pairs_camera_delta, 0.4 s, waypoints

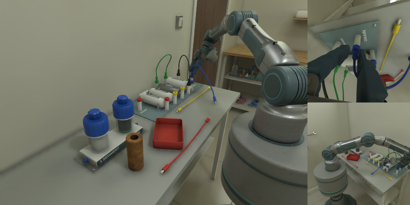R 273 -203 1285, -40 90 18, 43 36 -83, 25. Base. Camera 508, 0 -89 -46

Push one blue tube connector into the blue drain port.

position x=+8 y=-1 z=+2 rotation rx=-0.4 ry=+0.1 rz=-0.1 | base forward=+0 left=+0 turn_left=+0.0
